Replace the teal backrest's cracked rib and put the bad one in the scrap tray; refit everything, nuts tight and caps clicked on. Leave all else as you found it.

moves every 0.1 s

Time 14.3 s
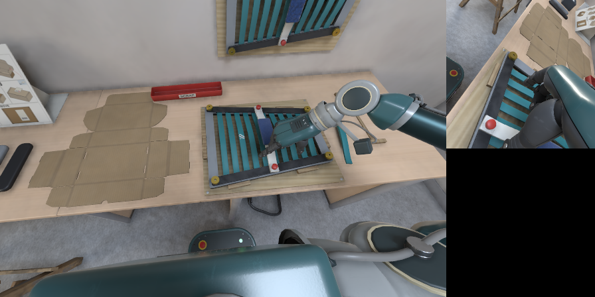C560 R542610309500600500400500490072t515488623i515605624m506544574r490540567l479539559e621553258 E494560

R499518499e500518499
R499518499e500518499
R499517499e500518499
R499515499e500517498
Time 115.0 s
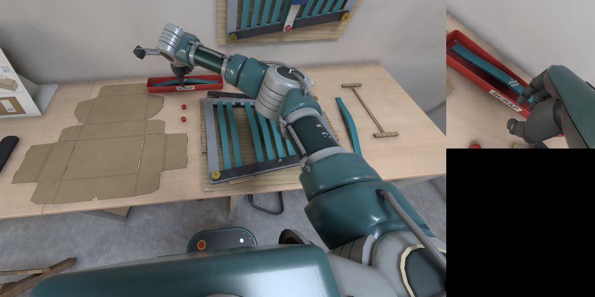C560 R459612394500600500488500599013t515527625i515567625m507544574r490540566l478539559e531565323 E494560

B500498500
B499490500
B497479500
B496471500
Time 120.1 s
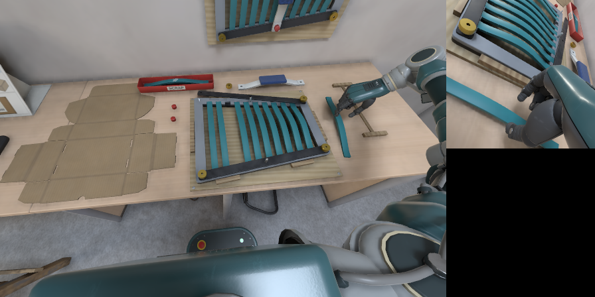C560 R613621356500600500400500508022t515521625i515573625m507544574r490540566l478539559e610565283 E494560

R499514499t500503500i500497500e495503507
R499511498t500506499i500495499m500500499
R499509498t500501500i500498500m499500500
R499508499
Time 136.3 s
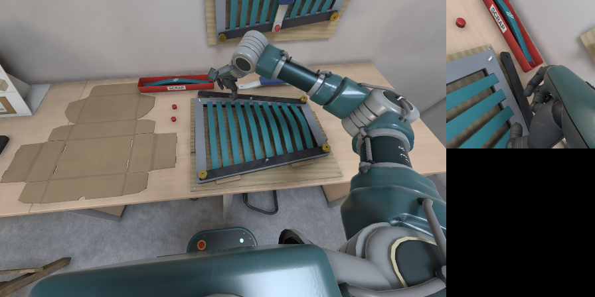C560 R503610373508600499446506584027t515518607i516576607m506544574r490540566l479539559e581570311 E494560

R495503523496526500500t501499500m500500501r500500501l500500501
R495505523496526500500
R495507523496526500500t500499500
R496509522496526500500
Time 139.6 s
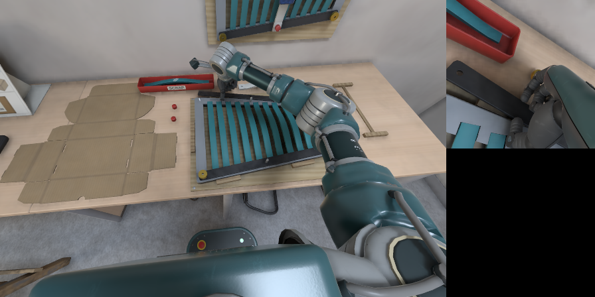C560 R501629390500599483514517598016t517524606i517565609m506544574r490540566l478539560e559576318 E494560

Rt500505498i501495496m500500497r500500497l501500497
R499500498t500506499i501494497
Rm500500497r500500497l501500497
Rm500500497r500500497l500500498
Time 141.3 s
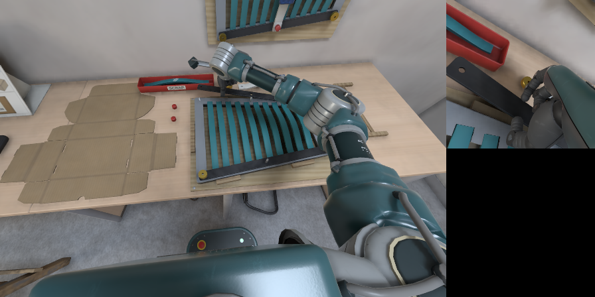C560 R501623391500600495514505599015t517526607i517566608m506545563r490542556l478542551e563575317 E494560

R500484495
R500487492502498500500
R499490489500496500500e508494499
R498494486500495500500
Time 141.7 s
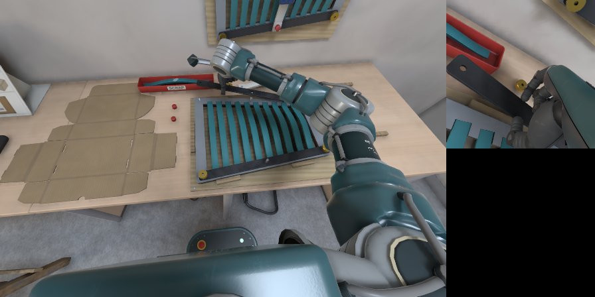C560 R501618389500600500512500599015t517526607i517566608m506545563r490543556l478542551e567574317 E494560

R499497485500495500500
R499499484500495500500
R499499487500495500500
R499500491
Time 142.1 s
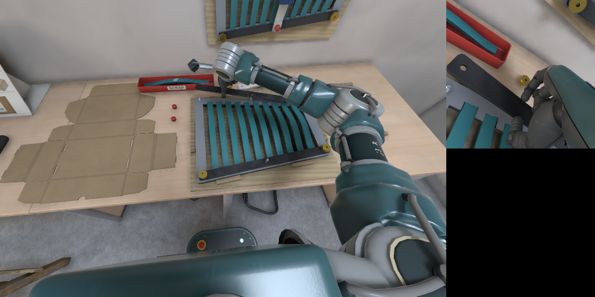C560 R501617383500600500504500600015t518526607i517566608m506545563r490543556l478542551e571574315 E494560

R498500495
hold
R499500498500499499500
hold
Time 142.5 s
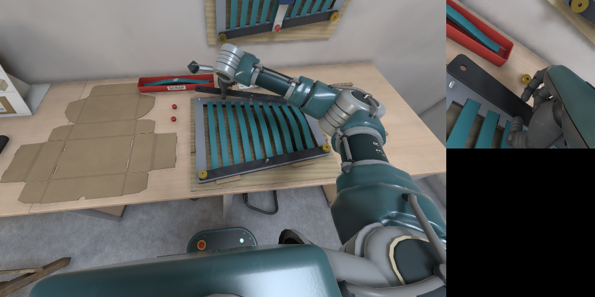C560 R501617382500600500502500600015t518526607i517566608m506545563r490543556l478542551e571574315 E494560

hold
R498499498
R498500497
R498502497
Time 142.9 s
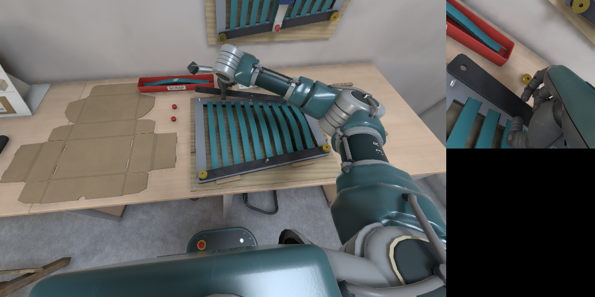C560 R501617381501600500502500600015t517526607i517566608m506545563r490543556l478542551e571574315 E494560

R498503498
R499504499
R499505499
R499506499
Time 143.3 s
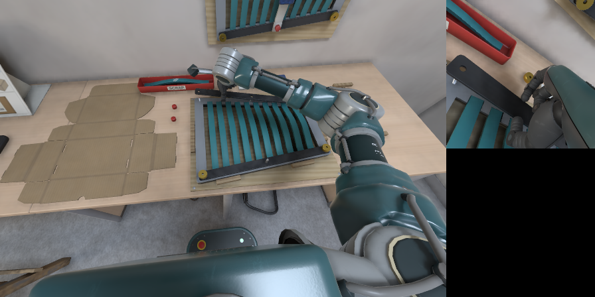C560 R500619381501600500502500600015t517526607i517566608m506545563r490543556l478542551e571575315 E494560

R498508499
R498509499
R499510499
R499509499
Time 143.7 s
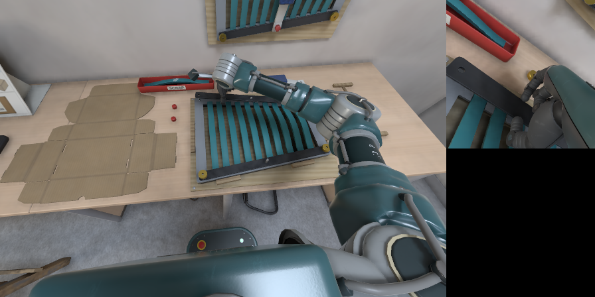C560 R500622381501600500502500600015t517526607i517566608m506545563r490543556l478542551e571577314 E494560

R499508499
R499507499
R500507499
R500506499
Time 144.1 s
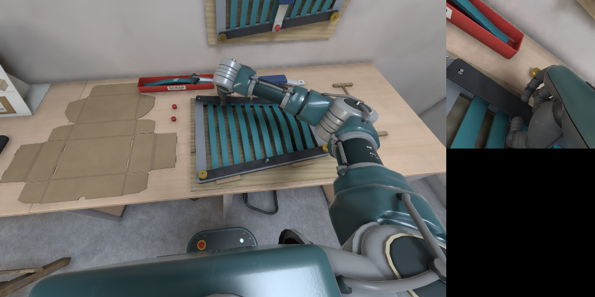C560 R500626381501600500502500600015t517526607i517566608m506545563r490543556l478542551e571578314 E494560

R499505499
hold
Rt500503498i501494497
Rt500501499i500498499
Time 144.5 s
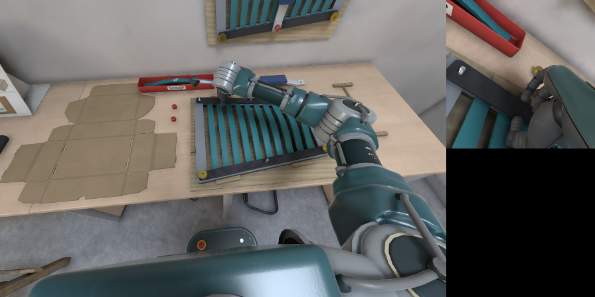C560 R500628381501600500502500600015t517526607i517566608m506545563r490543556l478542551e570579313 E494560

Rt500499500i500501500
Rt500498500i500502500
Rt500497500i500502500
Rt499495500i499506500m500499503r500498502l500499502
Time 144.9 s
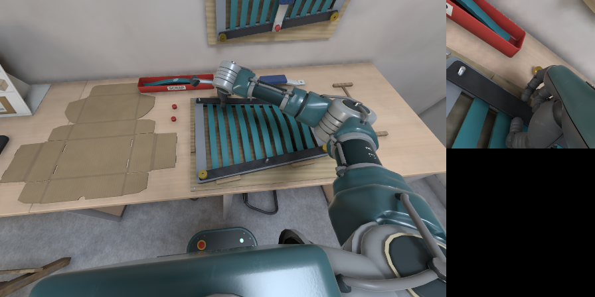C560 R500628381501600500502500600017t517524607i517568608m506545563r490543556l478542551e570579313 E494560

Rt499494500i499508500m500499507r500499504l501498503
Rt499496500m500498507r500497504l501498505
Rm500500506r500499505l500499503
Rm500500504r500500504
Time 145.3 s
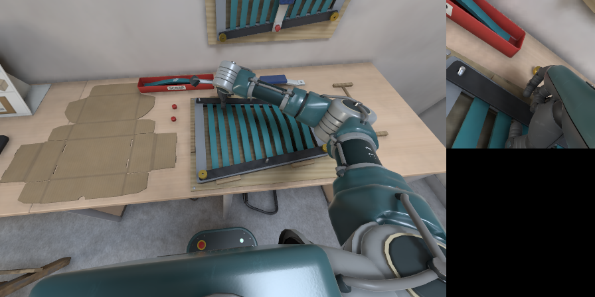C560 R500628381501600500502500600026t516519607i516575608m506543571r490540561l479539556e570579313 E494560

Rm500501503r500500504l500500502
Rr500500502
Rm500500501r500500502
Rm500500501r500500502l500500502
hold
R499497499
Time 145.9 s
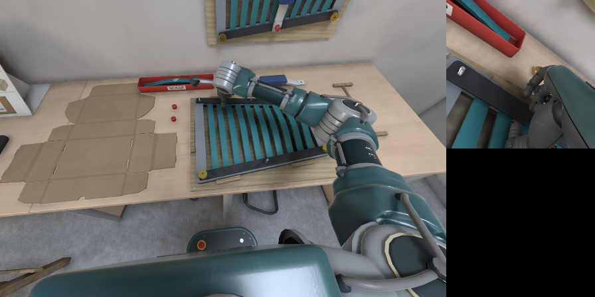C560 R500628381501600500502500600026t516519607i516576608m506544574r490540566l478539559e570579313 E494560

R500484499l501500501e502490503
R500469499
R500460499
R499462499
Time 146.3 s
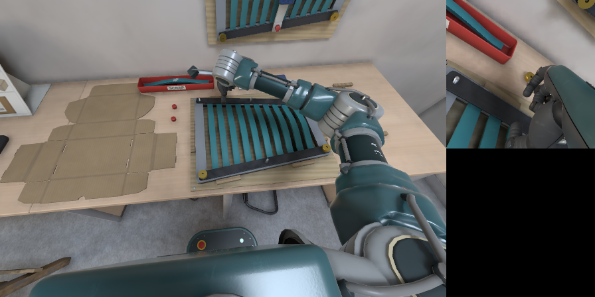C560 R500618381501600500502500600026t516519607i516576608m506544574r490540566l479539560e571574315 E494560

R499475499
hold
R499499499
hold
hold
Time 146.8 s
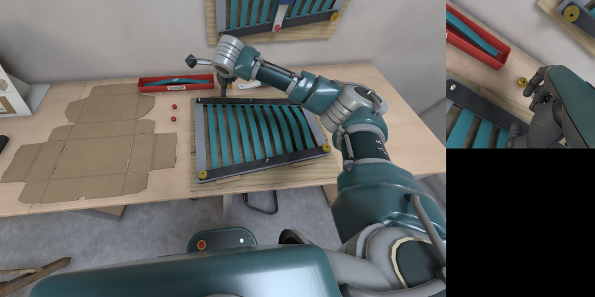C560 R500612381501600500502500600026t516519607i516576608m506544574r490540566l479539560e571572316 E494560

Rt501498504i500503505m500500504
Rt502491513i501512514m499504522
Rt501480517i502523516m499526543
Rt498474511i504524509m500552544
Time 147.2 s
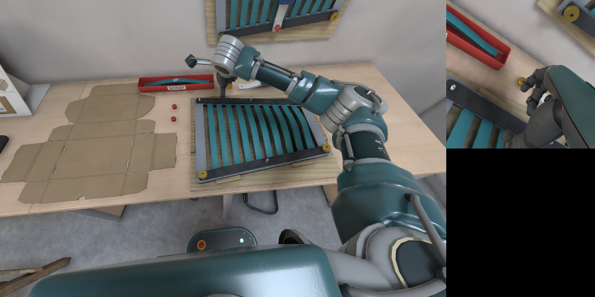C560 R500612381501600500502500600058t518504623i517596625m505557610r490540566l479539560e571572316 E494560

Rt498479503i506512502m501555526
Rt498489499i506506499m501534506
Rm501516499
hold
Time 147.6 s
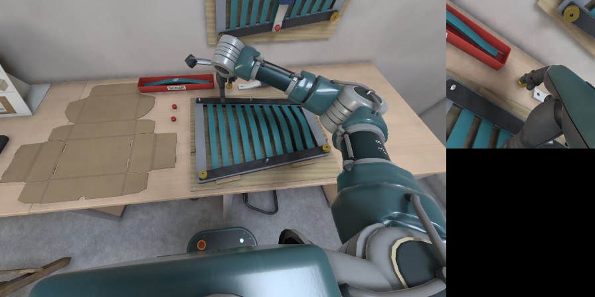C560 R500612381501600500502500600096t515488623i524606624m506604625r490540566l479539560e571572316 E494560

Rt500503501i500497501m500499500
R509496504t500510501i500491501m500491500
R524492513500499500500t500511501i500488501m500487500
R540491522500498501500t500511500i500489500m500494500e522491492
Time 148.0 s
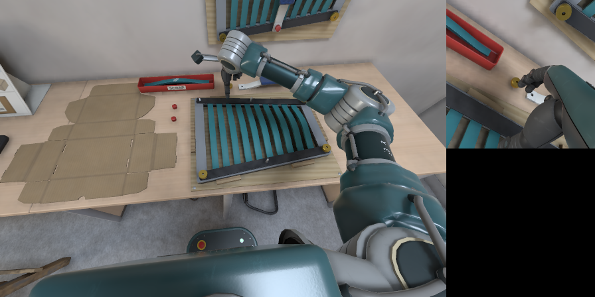C560 R506610385501600500501500600082t515498624i524595625m506595625r490540566l479539560e574571315 E494560

R548494526500497501500t500504500i500498500m500498500r500500499e525490490
R553497528500497500500i500499500m500497500r499500500
R553499529500496500500t500504500i500498500m500498500
R553501529500496500500t500509500i500495500m500496500r500500499l500500499
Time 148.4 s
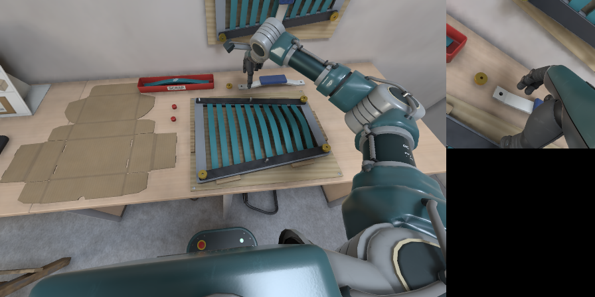C560 R528609396500600500496500600074t515503624i524591625m506592625r490540566l479539560e582568311 E494560

R553502529501497500500t500501500i500499500m500499500r501500500l500499500
R553504529501497500500m500499500
R552505528501497501500i500501500
R545508524500497501500
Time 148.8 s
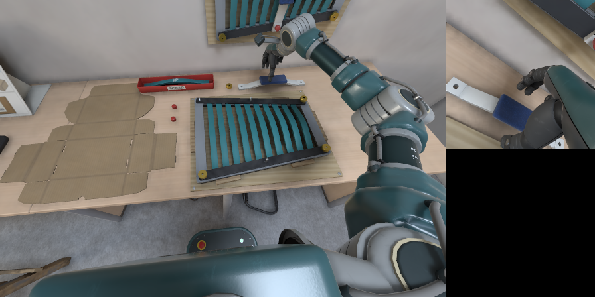C560 R547611407500600500492500600073t515503625i524591625m506591625r491540566l479538560e585567309 E494560

R535510519500498500500l500501500e494499504
R521508511e494500504
R509503504e498498501
Re499500500
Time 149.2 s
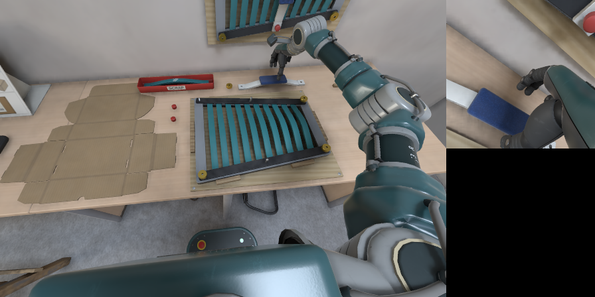C560 R557614412499600499490500600073t515503624i524591625m506591625r491540566l479539560e584567310 E494560

hold
hold
R499500499
R498507500501499500500
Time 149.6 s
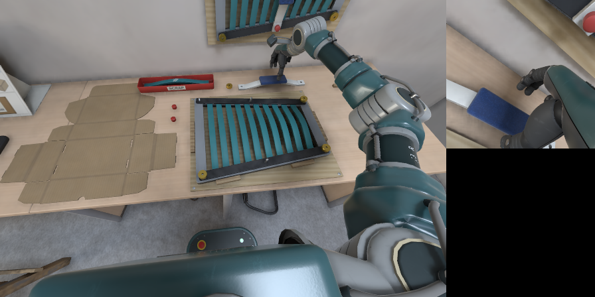C560 R557614413500600500490500600073t515503624i524591625m506591625r491540566l479539560e584567310 E494560

R498514500501499499500t500502500i500498500m500497500
R499516500t500503500i500499500m500498500
R499514499t500509500i500496500m500495500r499500498l500500498
R499511498t500504500i500496500m500496500r499500500l501500500
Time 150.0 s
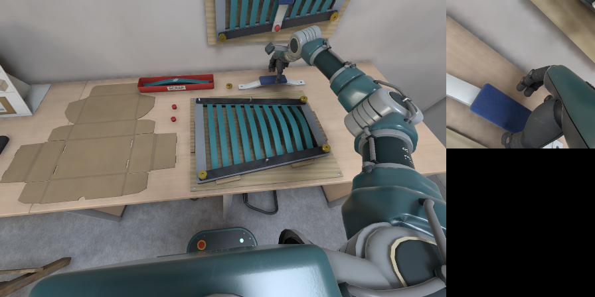C560 R557621413500600500489500599064t515509625i524588625m506587625r490540565l478539559e583570310 E494560

R499509498t500502500i500495500
R499507499t500506500i500496500m500496500r500500501l501500500
R499506499t499500500i500499500m500499500l500500501
R499503499t500499500
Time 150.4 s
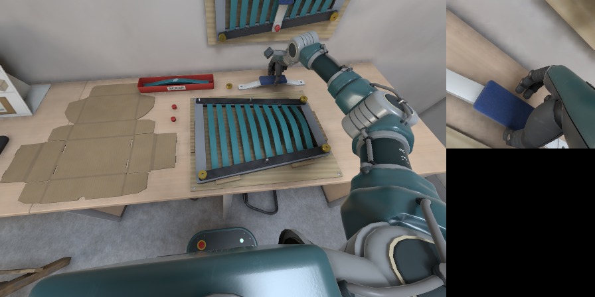C560 R557624413500600500489500599058t515511625i524584625m506584625r490540566l479539560e582571310 E494560

hold
hold
Rt500504500i500495500m500495500
hold
Rt500504500i500495500m500495500
